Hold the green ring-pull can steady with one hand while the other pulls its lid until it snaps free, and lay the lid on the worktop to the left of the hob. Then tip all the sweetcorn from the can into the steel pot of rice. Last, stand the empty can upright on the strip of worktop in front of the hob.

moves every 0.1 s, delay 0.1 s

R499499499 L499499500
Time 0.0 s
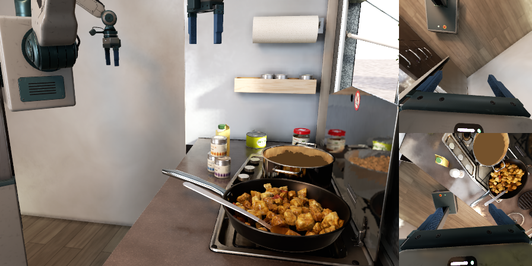C514 R505496489500600500556500417110e442427425 L394520666500600500444500583110e320416644

R499502498502499500500 L496502498499499499500
R501507496504498499500 L491507494496497499500
R505518493508495498500 L484518488491493497500
R511531491513492496500 L477531481486488496500
R516539493516489495500 L474541474482485495500
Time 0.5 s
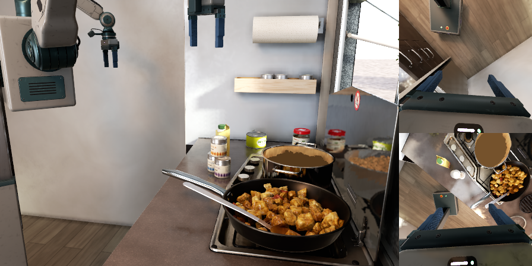C514 R506500487501600507559505419110e445437417 L390525664503600493440507579110e313423651

R519542498517488494500 L475546470479484496500
R520540503516488494500 L478547468479484496500
R519536507515489494500 L482546469479485497500
R518531510513491494500 L485545470480486497500
R518527512511492494500 L489540473481488498500
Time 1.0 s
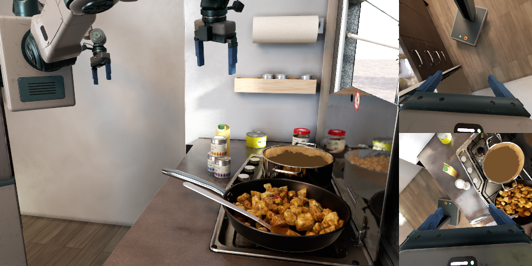C514 R513514487506596527570515430110e454469403 L382541654511595470427528562110e294451667

R518524514510492494500e524590507 L493536475483489498500e467620514
R519522514509492494500e519570510 L497531478486490499500e479602505
R521522516509492494500e520573516 L501529480488491499500e485599499
R525523518508491494500e523579527 L502527481489492500500e492568497
R528525523509490494500e527589541 L502526482489493500500e495540495
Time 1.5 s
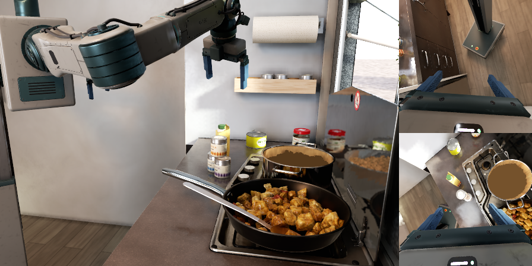C514 R522525494510591541580518442110e464507405 L381556644519585452419542542110e281501673

R533526530508489495500e533597560 L503526483488493500500e495551492
R537527537508488495500 L505527483488492500500
R538526543507486496500 L509531481486491500500
R537525548506485497500 L513536479484490501500
R536524552506485498500 L518541476481488502500
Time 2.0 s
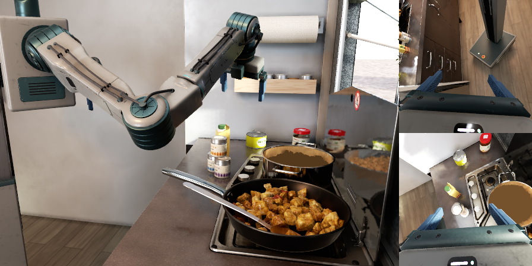C514 R537535507507585552589518458110e477541431 L384567637525576440416547525110e280529667

R535524557506484499500 L525546471479487503500
R534525560506484499500 L532548468477487504500
R532526563506484498500 L537549464476487505500
R530527565507485497500 L541547463475487505500
R528528566507486496500 L544545463474488505500
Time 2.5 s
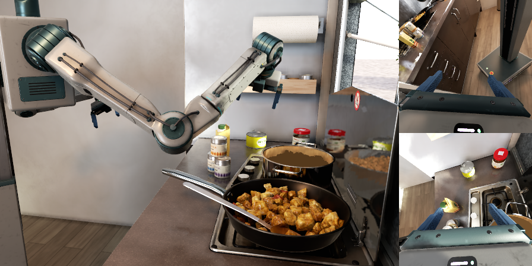C514 R549544527497581559595520478110e484552459 L394584627532559426411546499110e289566648

R525529566507486495500 L546542464474488505500
R522531566506487494500 L548540464474489505500
R519533566506488494500 L549539464475489505500
R515535566505489493500 L550538464475489505500
R512537565505489492500 L551537464476489505500
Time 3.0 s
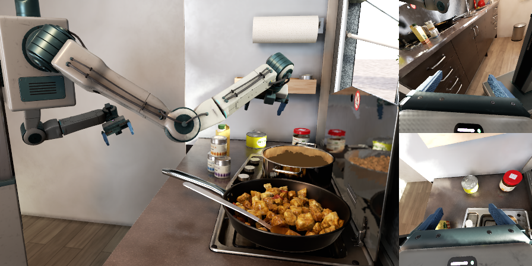C514 R560558556490575565599514499110e487552491 L414602612542531415411532468110e313595614

R509539564504490491500 L550536464476489505500
R506540563503490491500 L549536463477489506500
R503541561502491491500 L548536461478489506500
R499537554501493492500 L547535461480489506500
R498529542500495494500 L545533460482490506500
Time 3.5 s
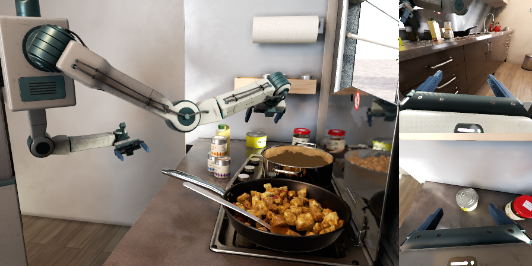C514 R563573580489574566599504513110e486549509 L433617597553508415415512448110e330601593

R497519528 L539527463486492506500
L530519469490494504500
R498503506 L520511478
R498500501500500499500 L510505487498498501500
L504501494
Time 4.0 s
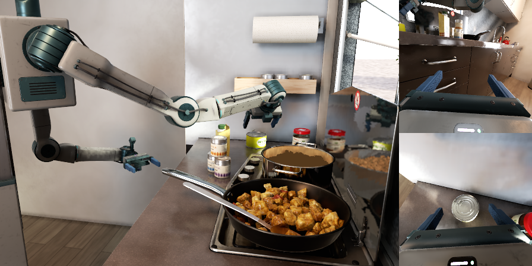C514 R562579587489574566599501515110e485548515 L445624586559500419419500441110e339601583

hold
hold
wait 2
R498498499 L499498500
R497497499 L498498500
hold
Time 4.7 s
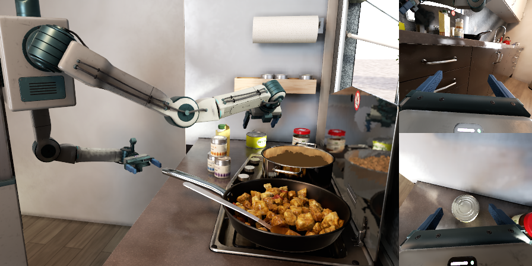C514 R562579587490574566599500515110e485548515 L446625586559500419419500441110e339601582

L498498500
hold
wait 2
R498504502
R498512506
R496525511
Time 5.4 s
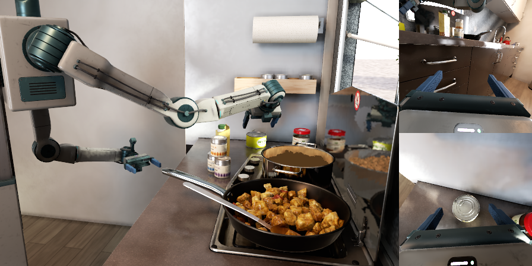C514 R562579587490574566599500515110e485549515 L445624586559500419419500441110e339601582

R496534516
R496534516
R496528513
R497517507
R497508503
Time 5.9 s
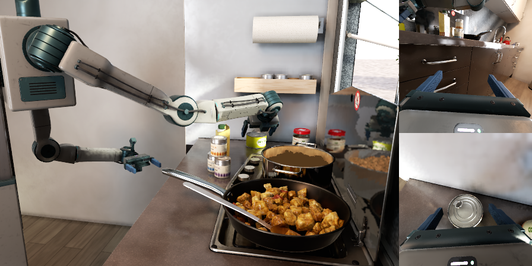C514 R561591593489574566599500516110e484547519 L445624586559500419419500441110e339601582

hold
R498499500500500500460
R498499500500500500460
R499498500500500500460
R499498500500500500460
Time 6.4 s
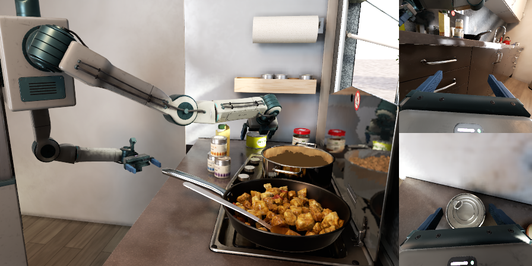C514 R561592593489574566599500515098e484547519 L445624586559500419419500441110e339601582

R499498499500500500460
R498498499500500500490
R498498499500500500490
R498498499500500500490
hold
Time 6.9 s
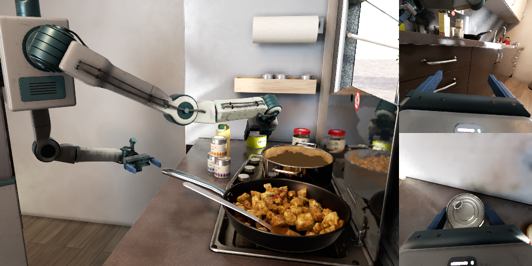C514 R561592593489574566599500516082e484547519 L445624586559500419419500441110e339601582

hold
hold
hold
R498490499
R496481498500500499500
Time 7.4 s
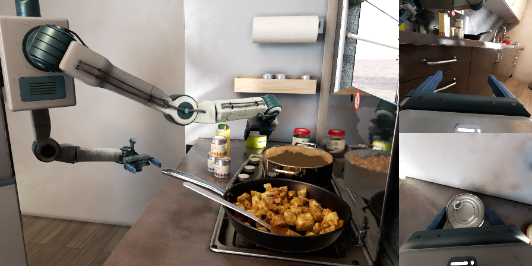C514 R561592593489574566599500516082e484547519 L445624586559500419419500441110e339601582

R488466496
R478455493
R464449492
R452449492
R441454492
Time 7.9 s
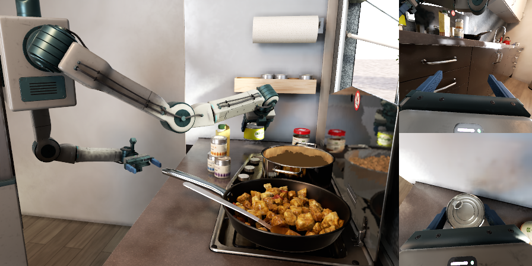C514 R555579591490575566599499515082e479557515 L445624586559500419419500441110e339601582

R433460493
R428468492
R425474492
R423482491501499501500
R422488490
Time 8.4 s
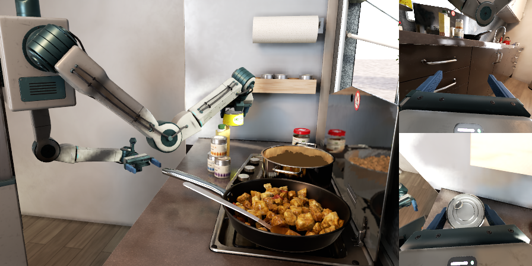C514 R533567589491575566599499515082e470569512 L445624586559500419419500441110e339601582

R421497489
R422504488
R424514487
R427522486
R431531485
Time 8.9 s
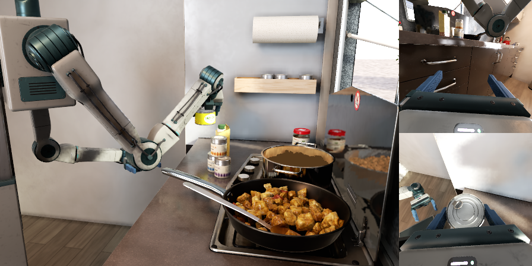C514 R501567585490574566599499515082e447587509 L445624586559500419419500441110e339601582

R435538485
R440545485500500500500
R444550485
R448554485
R452558485
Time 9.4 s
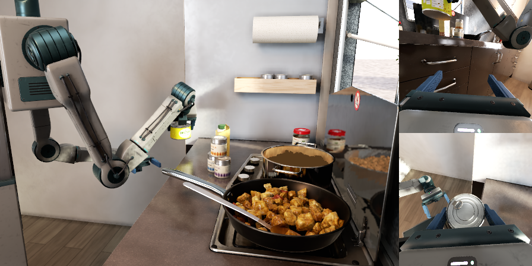C514 R477583580490574566599499515082e419598504 L445624586559500419419500441110e339601582

R456560486
R458562488
R460562491500501500500
R463559495
R469547500
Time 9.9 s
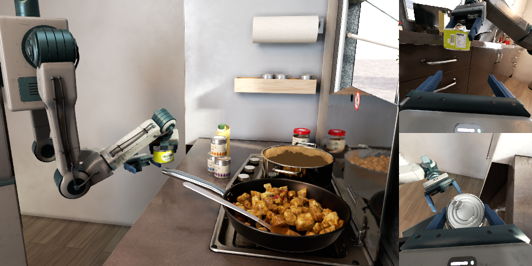C514 R461607576490574567599499515082e391600496 L445624586559500419419500441110e339601582

R476533504
R486518504
hold
R497502500
hold
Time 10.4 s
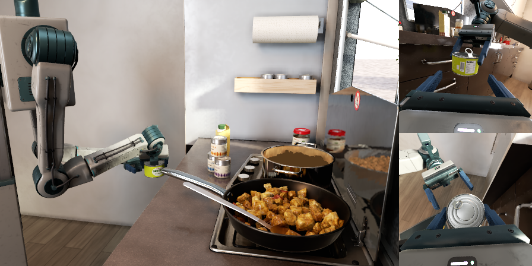C514 R453619577491574566599499515082e382599497 L445624586559500419419500441110e339601582

hold
hold
L502499496
L506499491
L512499482
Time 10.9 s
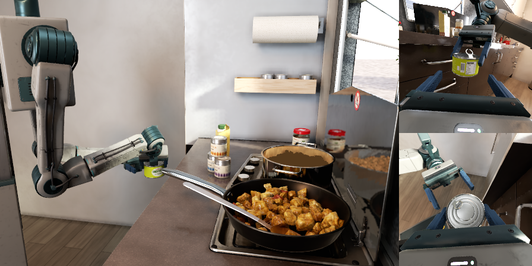C514 R453619577491574566599500515082e382599497 L445624586559500419419500441110e339601582

L518499474
L523499468
L524499467
L521498472
L515498479
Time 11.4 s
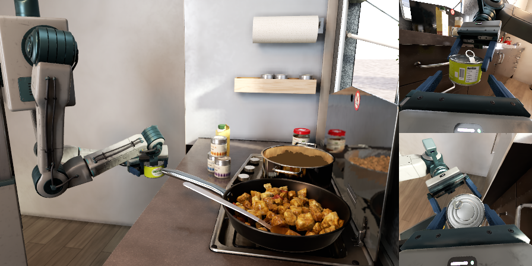C514 R453619577491574566599500515082e382599497 L453625575559500419419500441110e346600574

L508498487
L503499494
hold
L500499499500500500460
L500499499500500500460
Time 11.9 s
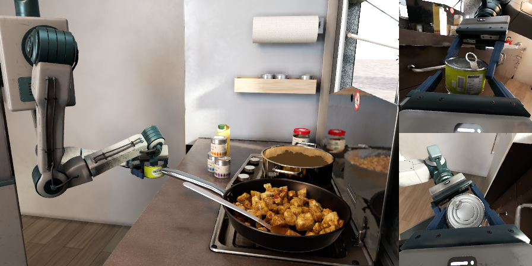C514 R453619577491574567599500515082e382599497 L456624571559500419419500441110e348599571

L499499499500500500460
L499499500500500500460
L499499500500500500460
L499499500500500500490
L499499500500500500490
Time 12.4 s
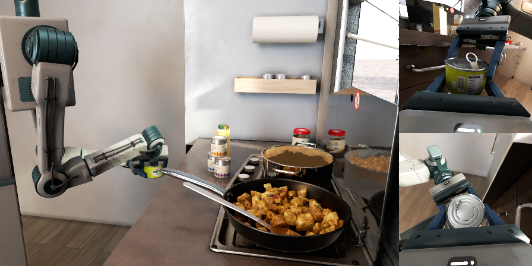C514 R453619577490574566599500515082e382599497 L456624571559500419419500441083e349599571

L499499500500500500490
hold
hold
hold
hold
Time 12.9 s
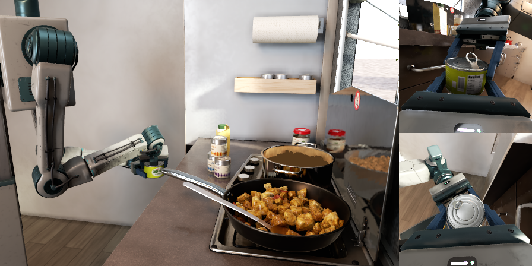C514 R453619577490574567599500515082e382599497 L456624571559500419419500441083e349599571

R499499500500500500515
hold
hold
L499498499
hold
hold
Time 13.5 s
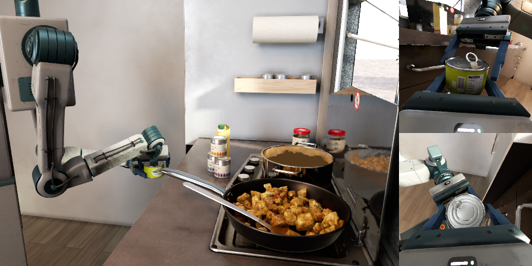C514 R453619577490574566599500515097e382599497 L456625571559500419419500441083e348599571

R499497499
R499494499
R499488499501499500500 L499498500500501500500
R499481498501497500500 L499498500500504500500
R499476498502496500460 L498499499500509500500
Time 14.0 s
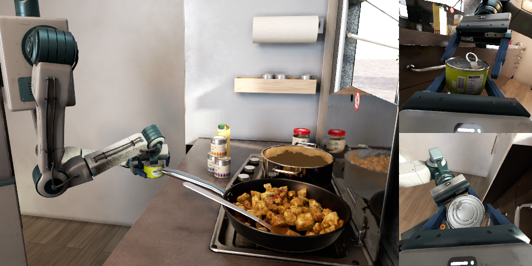C514 R453616577490574567599500515097e382599497 L456624571558500419419500442083e349599572

R499473498502495500460 L497499498500515500500
R498475499502494501460 L497499498500520500500
R497479501503492501460 L497498498500524500500
R496485504504490501480 L496498499500525500500
R495491507505488502500 L496498499500525500500
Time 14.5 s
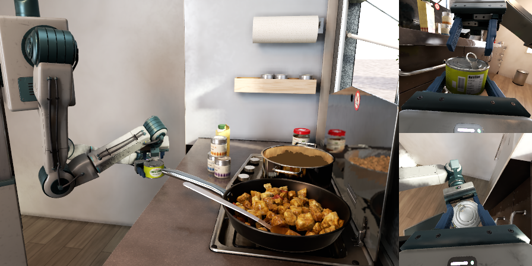C514 R453608577483571568597500524057e388600498 L455625571536500407407500464083e359598580

R495498507505488502500 L496498499500522500500
R495504507504490501500 L496498499500518500500
R496509505503492501500 L497498499500512500500
R496511504
R497511503
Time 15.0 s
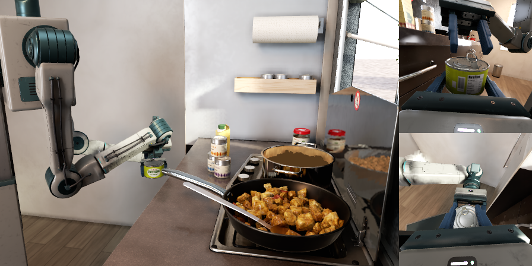C514 R451609579473568569593500536046e392600498 L454624570515500401401500485083e370595586

R497510502501499500500
R498507501
hold
hold
R499500500
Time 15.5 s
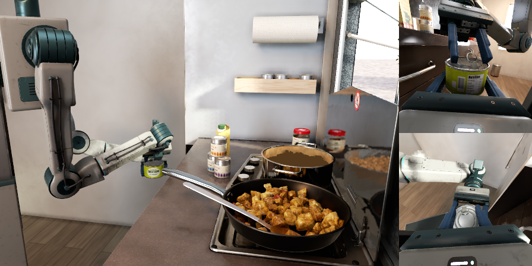C514 R451612580473567569593500537046e391600497 L454624570514500401401500486083e370594586

R499499500500500500460
R499499500500500500460
R499499500500500500460
hold
R499499500500500500473
hold
